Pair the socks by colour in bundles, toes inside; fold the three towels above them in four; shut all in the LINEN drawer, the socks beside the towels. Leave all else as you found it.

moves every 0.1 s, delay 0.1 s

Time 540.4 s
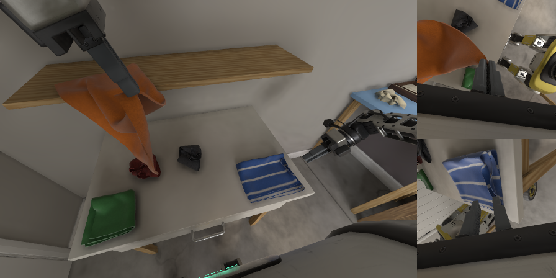C549 R593618331431571483569571516021e623542279 L473533307523597510540500408003e400513278 E486549

hold
hold
hold
hold
hold
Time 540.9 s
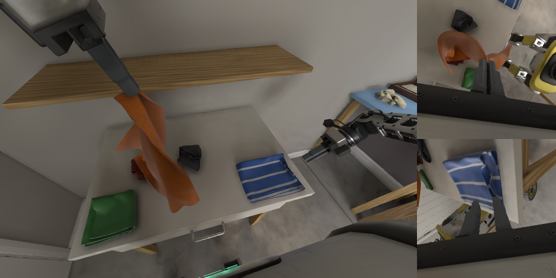C549 R593618331431571483569571516021e624542279 L473533307523597510540500408003e400513278 E486549

hold
hold
hold
hold
hold
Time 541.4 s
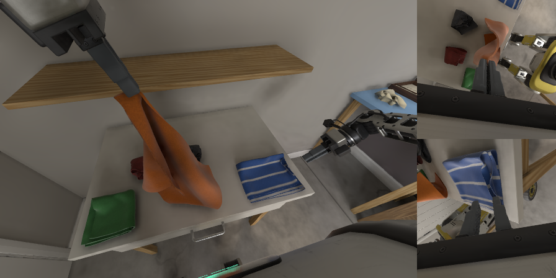C549 R593618331431571483569571516021e624542279 L473533307523597510540500408003e400513278 E486549

hold
hold
hold
hold
hold
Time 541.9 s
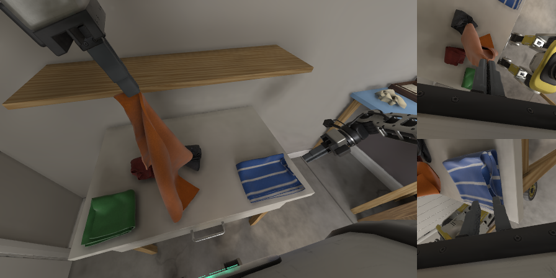C549 R593618331431571483569571516021e624542279 L473533307523597510540500408003e400513278 E486549

hold
hold
hold
hold
hold
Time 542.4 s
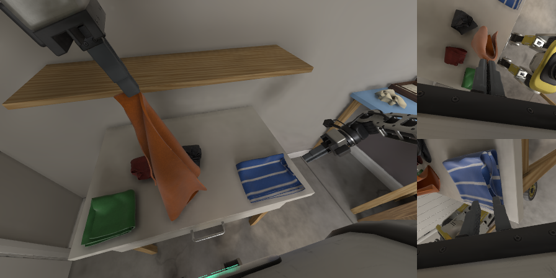C549 R593618331431571483569571516021e624542279 L473533307523597510540500408003e400513278 E486549

hold
hold
hold
hold
hold
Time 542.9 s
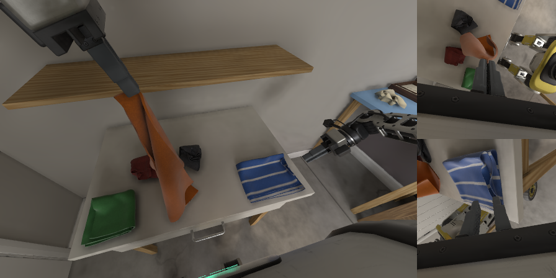C549 R593618331431571483569571516021e624542279 L473533307523597510540500408003e400513278 E486549

hold
hold
hold
hold
hold
